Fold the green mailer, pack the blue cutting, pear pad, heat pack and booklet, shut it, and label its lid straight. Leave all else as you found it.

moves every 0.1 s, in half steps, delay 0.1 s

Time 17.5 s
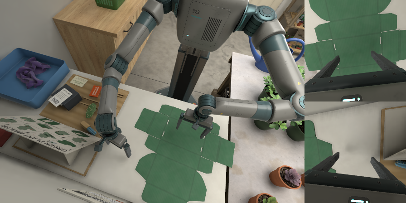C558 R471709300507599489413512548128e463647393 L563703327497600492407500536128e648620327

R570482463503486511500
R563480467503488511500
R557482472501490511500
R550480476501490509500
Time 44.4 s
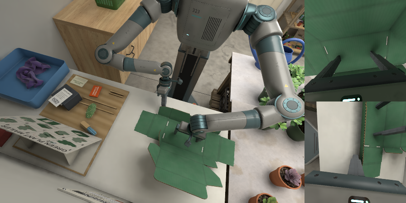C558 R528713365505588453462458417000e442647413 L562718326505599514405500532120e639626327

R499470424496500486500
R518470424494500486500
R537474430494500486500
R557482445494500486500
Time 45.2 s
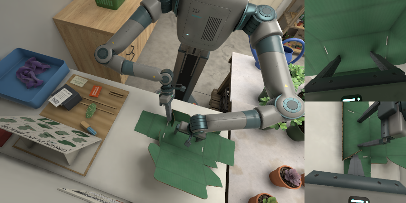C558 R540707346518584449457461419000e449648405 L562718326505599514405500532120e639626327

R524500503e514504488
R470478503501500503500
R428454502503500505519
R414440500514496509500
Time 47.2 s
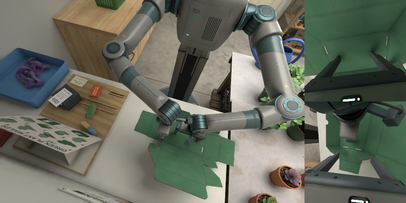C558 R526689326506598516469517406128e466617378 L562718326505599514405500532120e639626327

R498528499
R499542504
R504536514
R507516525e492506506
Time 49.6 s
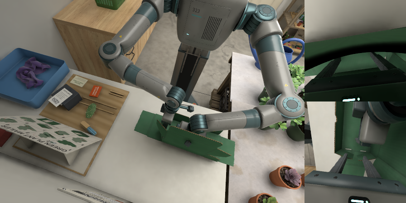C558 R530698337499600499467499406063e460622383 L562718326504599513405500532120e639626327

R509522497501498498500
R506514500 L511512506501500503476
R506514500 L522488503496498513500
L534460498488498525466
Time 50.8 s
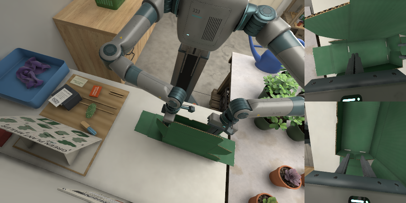C558 R531699336499600499468499405044e461622383 L585696314473594477407481531002e686616340

L580458425478496510500e580472551
Re502504501 L566470422487498507500e554472534
L541482442
L520492471
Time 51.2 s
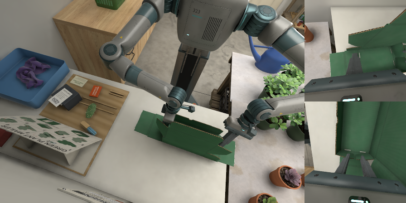C558 R531699336499600499468499405044e461622383 L597690302469589468407479531000e698611347

L505498491498500499500
hold
hold
hold
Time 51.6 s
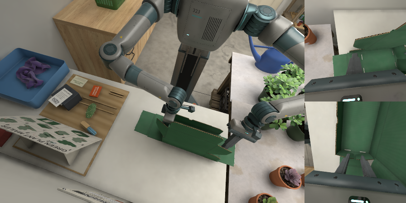C558 R531699336499600499468499405044e461621383 L598690301469589467407479531000e698611348

hold
L497500501
L495502503
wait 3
L501516465489496507500
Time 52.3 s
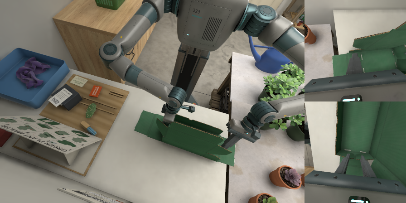C558 R531699336499600499468499405044e461621383 L598690301469589467407479531000e698611347

L503532430481494513500
L499550418479492512500
L489556429484494510500
L475562448
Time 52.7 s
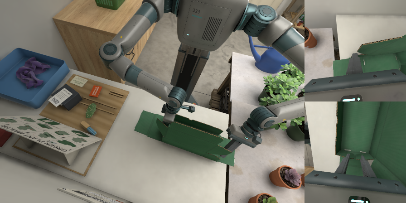C558 R531699336499600499468499405044e461621383 L598696291465584459408476530000e697617348

L472560464
L487544502502502501500
L507524544510502503500e510498507
L514508576517504505500e528484517
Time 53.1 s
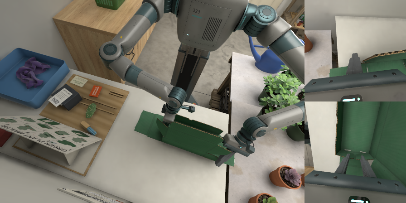C558 R531699336499600499468499405043e461621383 L594705286464583458408475530000e694621347

L510504589523506505500e528484517
L490506591527508507500e514490509
L470508587531510508500
L447508574533510508500
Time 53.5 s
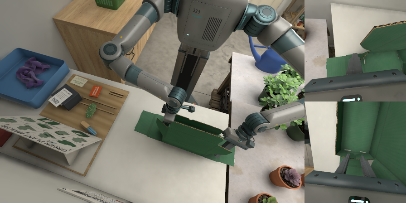C558 R531699336499600499468499405043e461621383 L595706301460586470410468529000e697619349

L431508560533512508500
L418506539529512507500
L412506518523510505500
L414504494515506505500
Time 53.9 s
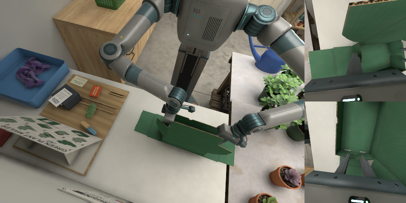C558 R531699336499600499468499405043e461621383 L584707310454588489413459528000e689621343

L421502477
L447498477
L477494486
L530480503494498498500e526482510
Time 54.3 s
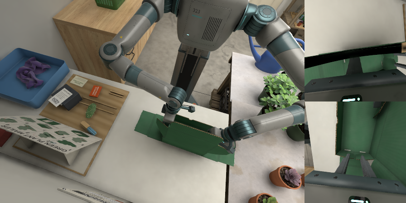C558 R531699336499600499468499405044e461621383 L573708307453588494415456528000e681622339

L576462518490496497500e568464532
L599442531497498491500
L597430543505504485500
L582428558516508476500
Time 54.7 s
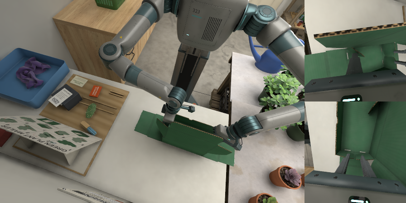C558 R531699336499600499468499405044e461621383 L584701310456589491413459528000e692615344

L569436572520510469500
L569454593523510461500
L573476609520510456500
L575502614516508455500e492480491
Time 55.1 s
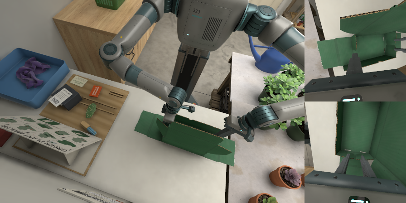C558 R531699336499600499468499405044e461621383 L597692322472596502408473529000e695608345

L567526605513506458500e487492488
L544562566509504471500
L518590522
L494578473500500494500
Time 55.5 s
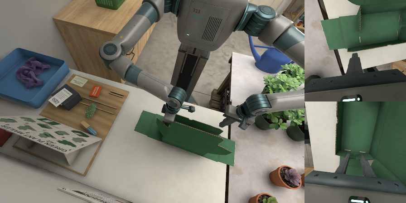C558 R531699336499600499468499405044e461621383 L607697337492599509405490531000e693609343

L478548438494500500500
L458518426489500503500
L442506431486500504500e447506469
L423502453486498504500e436506463
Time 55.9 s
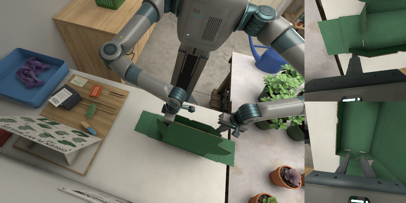C558 R531699336499600499468498405044e461621383 L603706328493600506405491531000e686613340

L412500474486498504500
L408500505486498504500
L413498531
L427498559493500502500
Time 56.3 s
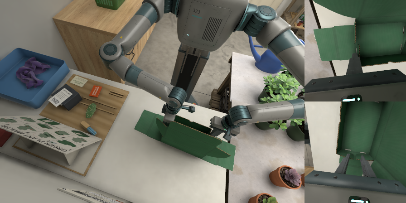C558 R531699336499600499468499405044e461621383 L590706324491600498405492531000e675615334

L445496573
L469496557
L490494531
L524486484502500501500e521484507
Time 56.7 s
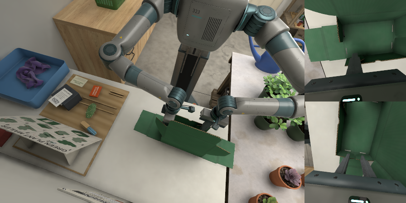C558 R531699336499600499468499405044e461621383 L581706334490599496405492531000e670617332

L554474448504500499500e550466516
L580468425505500497500e566458523
L589472423506500495500
L567482448
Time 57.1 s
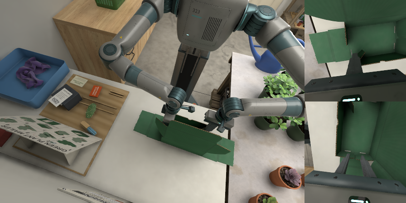C558 R531699336499600499468499405044e461621383 L590702325491600498405492531000e679611335

L536490474
hold
hold
hold
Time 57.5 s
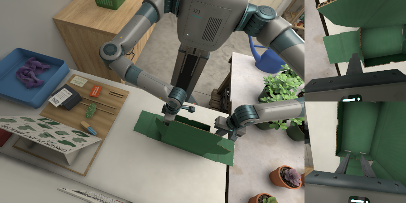C558 R531699336499600499468499405044e461621383 L597700320492600499405493531000e682610337

hold
hold
L540506485500500494500
L581516469502500488500
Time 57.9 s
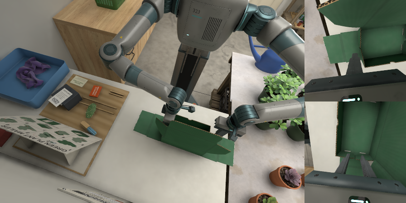C558 R531699336499600499468499405044e461621383 L598701320493600499405494531000e683610337

L612528458502500486500
L616538457501500490500e545500529
L614548458500500494500
L609556459
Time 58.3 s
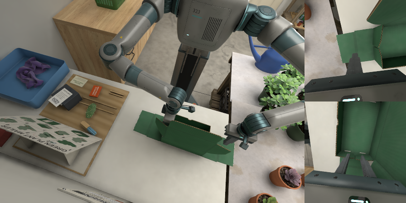C558 R531699336499600499468499405044e461621383 L617707312499600500405499531000e691610342

L608562458
L601560460
L572542472
hold
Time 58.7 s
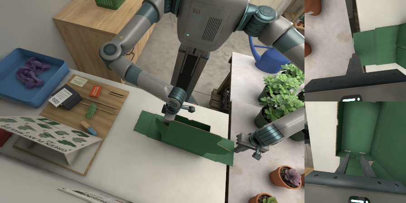C558 R531699336499600499468499405044e461621383 L634717305499600501405499531000e698613348

hold
hold
hold
hold
hold
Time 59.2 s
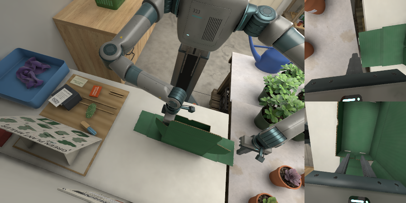C558 R531699336499600499468499405044e461621383 L635718305500600500405500531000e699613348

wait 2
L493502502501502498500
L486506504
L479506506
L477502507
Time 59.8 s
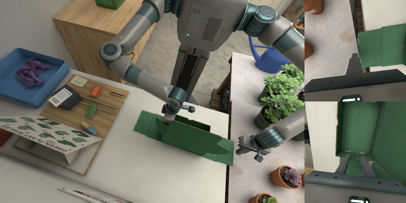C558 R531699336499600499468499405044e461621383 L634718305501600500405500532000e697614347

L481498507
L488494505
L492482504e495488494
L491466503
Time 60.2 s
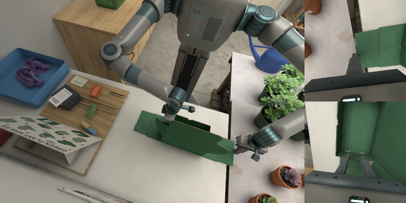C558 R531699336499600499468499405044e461621383 L632718306501600500405501531000e696614346

L488454505
L483450507501500504500
L474452509505500516500
L467458513511500531500
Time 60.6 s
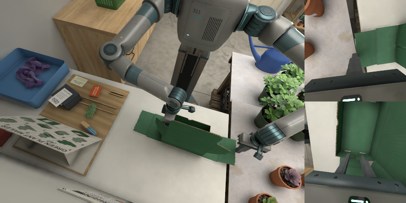C558 R531699336499600499468499405044e461621383 L630710306499600501405499531000e698610347

L458460514514500542500
L453460515515500547500
L444462518514500548500
L437466520514500548500
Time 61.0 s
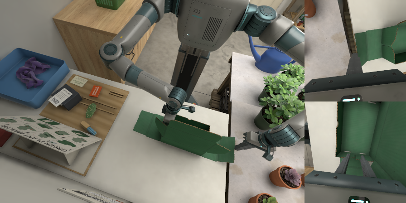C558 R532699336499600499468499405044e461621383 L624704308476597509408474530000e704610352

L428474523513500544500
L421486523511500537500
L416502526507500525500e481518486
L418518527504500514500
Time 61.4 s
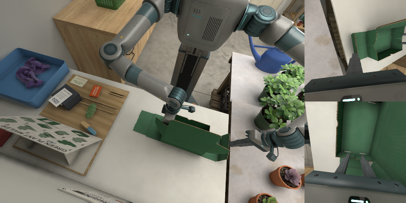C558 R531699336499600499468499405044e461622383 L613700312455588515416453528000e704612353

L423530526
L439528521
L490508505501500504500
L546488487503500509500
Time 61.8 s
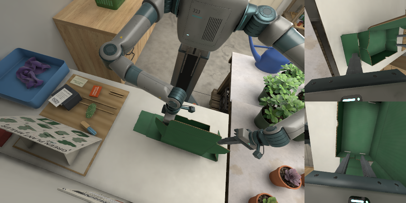C558 R531699336499600499468499405044e461621383 L603704315453587516418450528000e700615350

L588484473505498516500
L597498472506500521500
L581530477506500521500
L551556485503500516500e501530509
